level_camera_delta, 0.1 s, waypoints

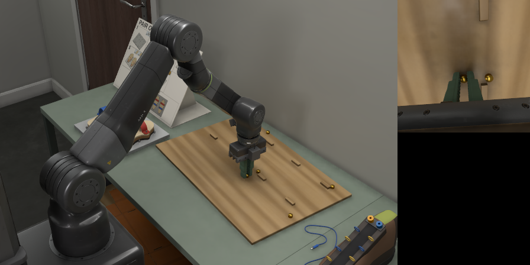R 145 1047 1340, 0 100 0, 85 0 53, 12. Base. Camera 1071, 0 55 83, 100 1 0

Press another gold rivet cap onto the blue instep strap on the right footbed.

R498478502500500501488 B500500500
